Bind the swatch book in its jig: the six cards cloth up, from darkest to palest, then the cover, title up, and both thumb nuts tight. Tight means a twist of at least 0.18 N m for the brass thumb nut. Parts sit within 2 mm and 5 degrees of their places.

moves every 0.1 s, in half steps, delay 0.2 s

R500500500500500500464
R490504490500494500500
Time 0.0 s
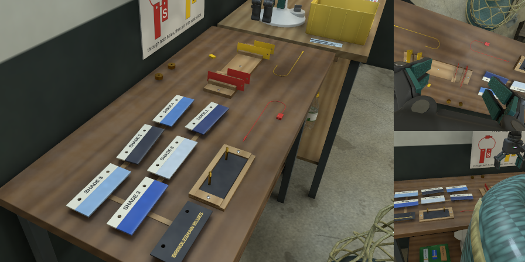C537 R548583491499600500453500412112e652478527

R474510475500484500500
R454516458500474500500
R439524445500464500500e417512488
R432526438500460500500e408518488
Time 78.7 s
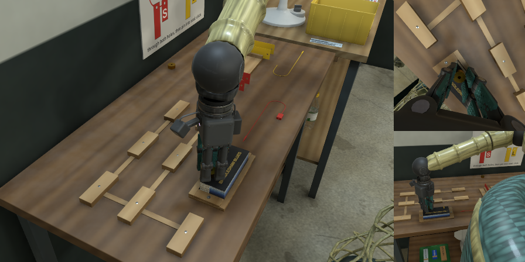C537 R507627387499600500483500599022e556538492

R500500500500584500500
R500500500500598500500e503478494
R500500500500600500500
R500500500500602500500e502476490
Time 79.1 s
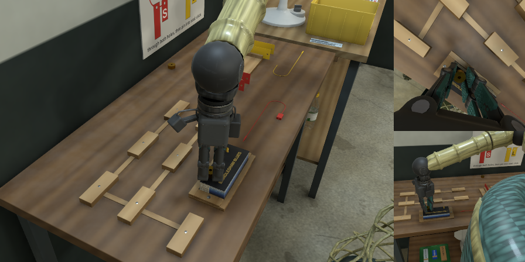C537 R507627387499600500518500598022e556536491

R500502500500602500500e502478490
R501502499500602500500e502476487
R501502499500602500500e503472486
R500502500500602500500e503470486
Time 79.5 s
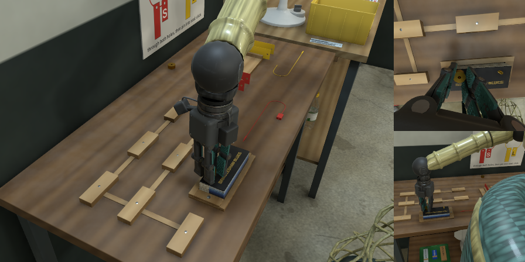C537 R507627387499600500587501550022e557530489

R500502500500602500500e503470483
R500502500501604499500e503468480
R500502500501604499500e505466479
R500502500501602499500e505464479
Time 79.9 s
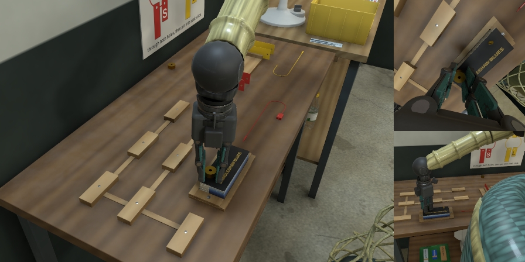C537 R507627387499600499597501474022e558523485

R501502501500602500500e505464476
R501502501501606501500e506460475
R501502501503606500500
R500502500501606499500e508458465
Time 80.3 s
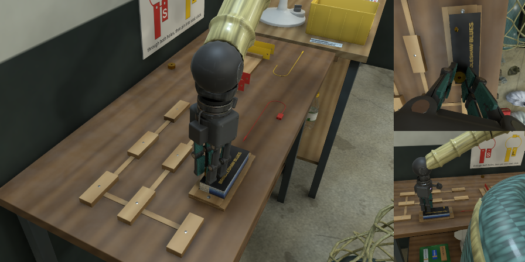C537 R507627387499600500550500413022e559514480

R500502500500608500500e509458463
R500502500500608500500e511454459
R500502500501610499500e511450454
R500502500503612500500e512450446
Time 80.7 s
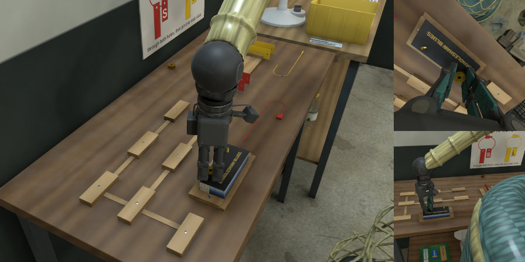C537 R507627387499600500471499404022e561505473

R500502500503612500500
R500502500501614501500e517448434
R500502500501616501500
R500502500500618500500e520450423
